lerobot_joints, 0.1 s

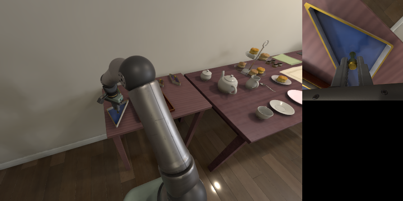R joints -13 38 4 90 -3 52 62, 588 159 66, 0 0 -100, 69 72 0, 15. Torso joints 435. Camera 10 123 669, 67 -23 -70, -33 -94 0
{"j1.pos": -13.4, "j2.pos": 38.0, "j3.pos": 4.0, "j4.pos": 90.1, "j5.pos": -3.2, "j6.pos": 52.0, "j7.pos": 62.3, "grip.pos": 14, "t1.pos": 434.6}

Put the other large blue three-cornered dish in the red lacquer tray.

{"j1.pos": -12.1, "j2.pos": 35.1, "j3.pos": 4.8, "j4.pos": 87.8, "j5.pos": -3.4, "j6.pos": 57.3, "j7.pos": 58.6, "grip.pos": 0, "t1.pos": 434.7}
